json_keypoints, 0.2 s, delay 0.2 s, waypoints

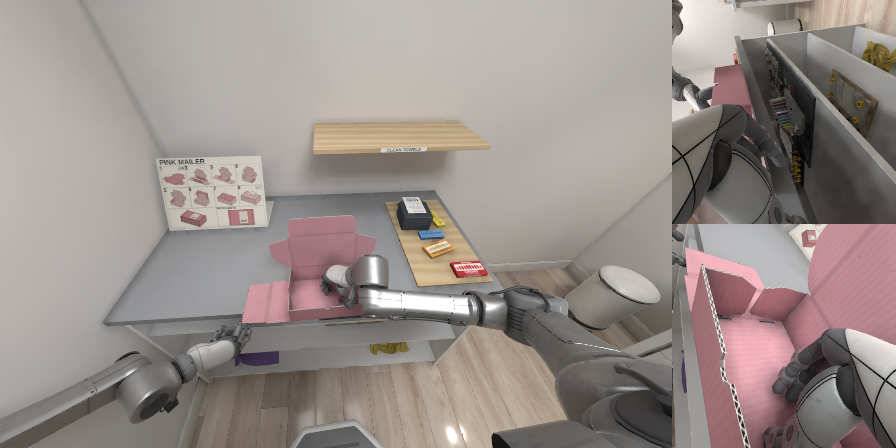R 515 -51 19, -1 1 -100, 73 68 0, 34, tips 14 25 134, 26 76 136, 7 76 135, -11 44 71. L 454 259 -12, 87 -2 -50, 2 100 0, 37, tips 13 -14 134, 16 -87 136, 7 -47 80, -11 -44 71. Base. Head -7 42. Camera 134 -9 681, 73 -9 -67, -12 -99 0
{"right": {"points": [516.1, -51.5, 138.9, 495.5, -69.3, 18.9, 535.3, -32.5, 18.9], "thumb": [14.4, 25.5, 134.4], "index": [25.7, 75.8, 135.7], "middle": [6.7, 76.0, 135.4], "ring": [-10.9, 43.7, 70.9]}, "left": {"points": [350.2, 261.1, 47.4, 455.0, 287.4, -12.0, 453.7, 230.6, -12.2], "thumb": [12.5, -13.9, 134.4], "index": [16.1, -86.9, 135.6], "middle": [6.6, -46.9, 80.3], "ring": [-10.9, -43.9, 70.8]}, "base": [0.0, 0.0, 0.000], "head": [-0.120, 0.739]}

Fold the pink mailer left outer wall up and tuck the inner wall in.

{"right": {"points": [516.0, -52.0, 129.7, 495.4, -70.0, 10.0, 534.0, -34.5, 9.5], "thumb": [15.4, 29.1, 134.1], "index": [24.8, 77.8, 135.8], "middle": [6.9, 77.4, 136.0], "ring": [-10.9, 43.7, 71.0]}, "left": {"points": [361.8, 252.5, 99.7, 466.7, 278.1, 40.1, 464.9, 220.9, 39.9], "thumb": [12.3, -13.4, 134.4], "index": [15.9, -87.5, 135.6], "middle": [6.6, -47.0, 79.9], "ring": [-10.9, -43.9, 70.9]}, "base": [0.1, -0.5, 0.000], "head": [-0.117, 0.740]}
